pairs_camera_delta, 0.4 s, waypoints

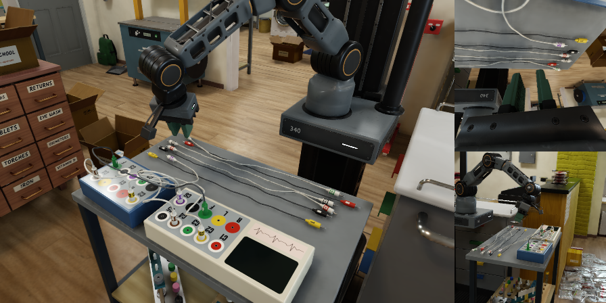R -114 -58 772, 10 59 80, -96 -16 24, 21. Base. Camera 1372, 1 -85 -53

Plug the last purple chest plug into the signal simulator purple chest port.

position x=-24 y=+2 z=+50 rotation rx=+13.3 ry=-18.6 rz=-13.0 | base forward=+0 left=+0 turn_left=+0.0
